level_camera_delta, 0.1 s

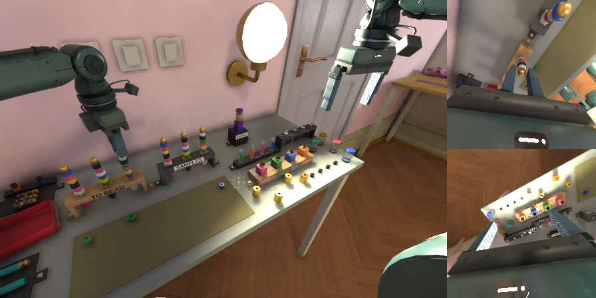R 303 177 436, 0 100 0, -96 0 -30, 110. L -268 287 388, 0 100 1, 74 0 -68, 23. Base. Camera 1209, 0 59 81, 100 0 0

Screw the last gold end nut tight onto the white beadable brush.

R500500500 L500500500500501500477 B500500500
